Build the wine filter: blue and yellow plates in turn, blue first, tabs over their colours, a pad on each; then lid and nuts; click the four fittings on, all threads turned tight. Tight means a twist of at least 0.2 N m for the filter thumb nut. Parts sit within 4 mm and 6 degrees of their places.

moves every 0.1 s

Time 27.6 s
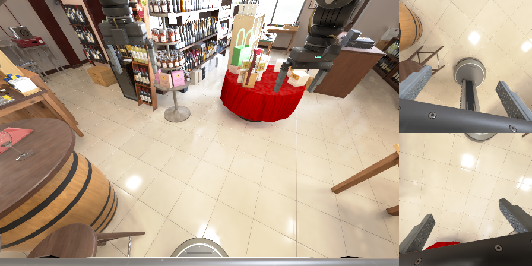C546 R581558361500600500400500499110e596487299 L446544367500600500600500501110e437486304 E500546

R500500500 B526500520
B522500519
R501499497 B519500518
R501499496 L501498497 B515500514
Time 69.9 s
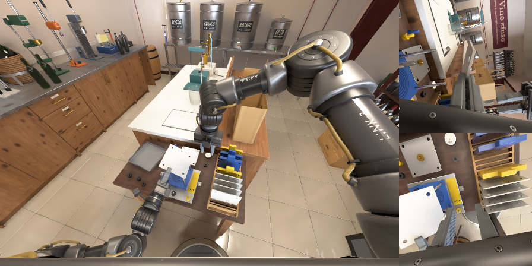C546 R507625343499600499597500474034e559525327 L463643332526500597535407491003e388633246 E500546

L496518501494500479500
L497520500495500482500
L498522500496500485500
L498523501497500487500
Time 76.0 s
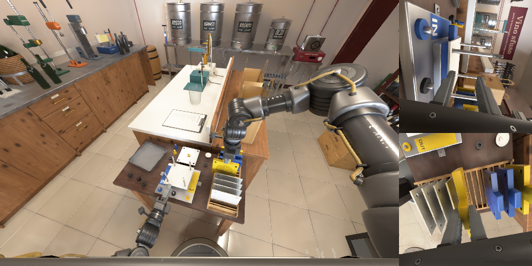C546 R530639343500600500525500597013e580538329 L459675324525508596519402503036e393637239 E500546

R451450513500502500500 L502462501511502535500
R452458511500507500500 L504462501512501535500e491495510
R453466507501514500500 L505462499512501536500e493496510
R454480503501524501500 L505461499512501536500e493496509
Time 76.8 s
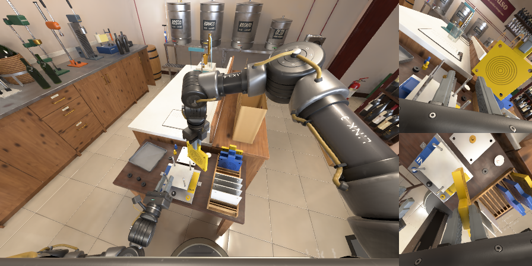C546 R493620346500600500574500567013e547529327 L462645323525502597590463478036e387633245 E500546

R462500497501541500500e464506493 L504467499511501531500
R465499496501541500500e466506492 L503474498508501524500
R467499497500541500500e467504490 L503482499506501516500
R468500497500540501500e467502489 L502492500503500508500
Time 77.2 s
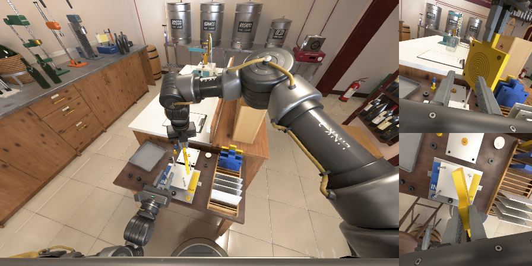C546 R479620345500600500598500517013e533532324 L463634323526500597597498474036e386633244 E500546

R470500498500537500500e470502488 L500497501
R477499498501528500500e477504491 L500499502
R485499498500519500500 L501500504
R494499498500510500500 L504500509
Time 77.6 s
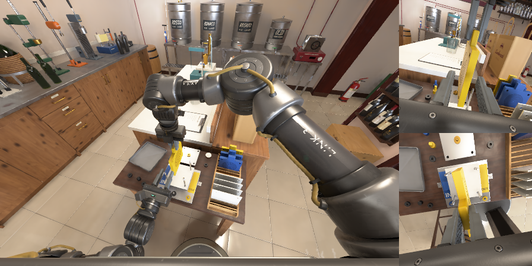C546 R470620344500600500597500478013e524533320 L464634324525500597597500475036e387633244 E500546

R499500500 L505500514
L506500517
L505500516
L503500512
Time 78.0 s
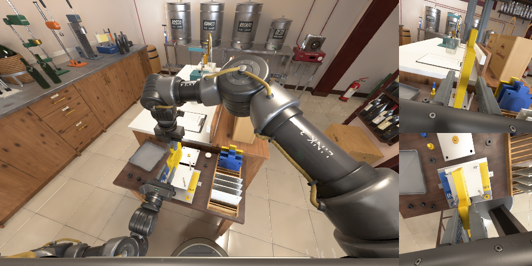C546 R469620344500600500597500474013e523534320 L465634330525500597597500475036e389634248 E500546

L502500507
L501500503
hold
hold
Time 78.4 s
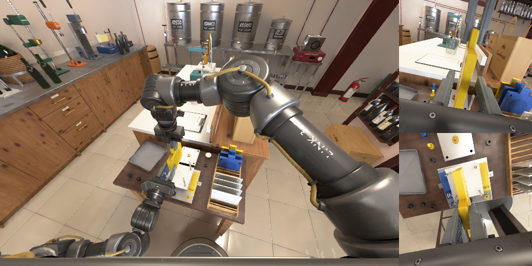C546 R469620344500600500597500474013e523534320 L466634332525500597597500475036e389634250 E500546

hold
L500500500500500500464
hold
hold
hold
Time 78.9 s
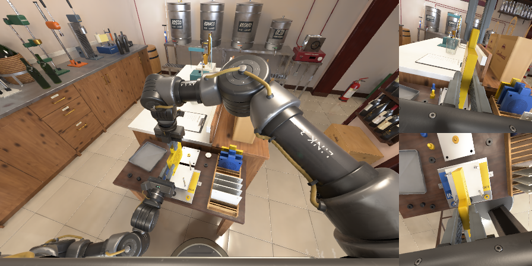C546 R469620344500600500597500474013e523534320 L466634332525500597597500475014e389634250 E500546

hold
hold
R500499500500500500521
hold
hold
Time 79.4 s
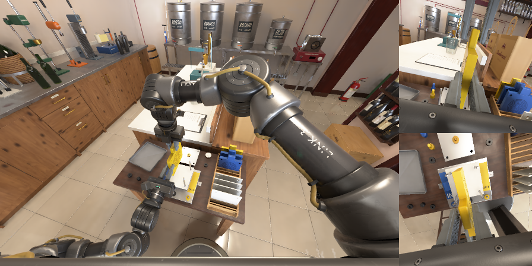C546 R469620344500600500597500474030e523534320 L466634332525500597597500475013e389634250 E500546

hold
R500495499
R500486499e501486497
R507482499e509479499 L501499499501500502500
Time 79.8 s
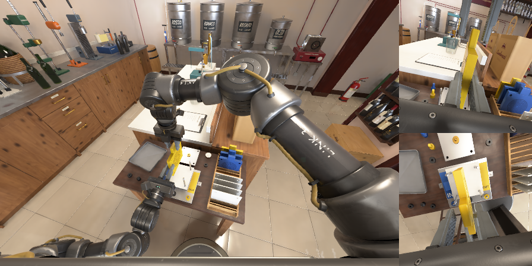C546 R469618344500600500597500474034e523532319 L466634332525500597597500475013e389634250 E500546

R518485499e521480504 L501500499502500507500
R532496498500500500485 L502502499504500514500
R544507499 L503505500507500523500
R551515499 L504506500509500530500
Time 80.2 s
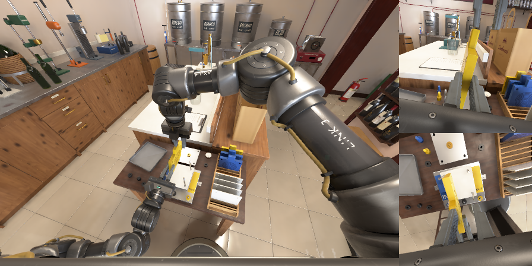C546 R479615344500600500597500474020e535527323 L466635332525500597595518475013e390634250 E500546

R554518499 L504507500510500535500
R551518498 L503507499510500536500e501500504
R548517497 L502508498511501537500
R539514497 L502508498511500536500
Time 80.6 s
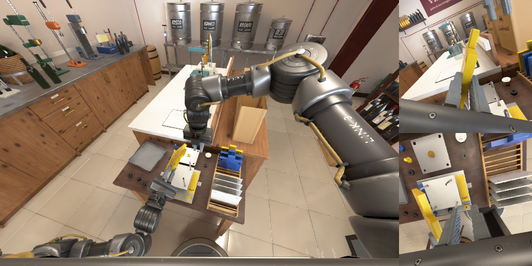C546 R499622343500600500597500474019e554530328 L467638332526500597575563480013e390634251 E500546

R528510498 L502509499510500535500
R516506499 L503510499509500531500
L503512499508500528500
R501500500500500500500 L503515499507500525500e505502503
